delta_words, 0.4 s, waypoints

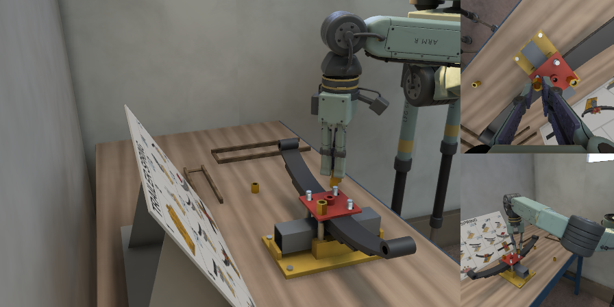R 188 352 766, 0 100 -1, -45 -1 -89, 17. Base. Camera 515, -1 39 92, 100 3 0

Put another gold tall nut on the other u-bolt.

R down 10 close 8 B500500500
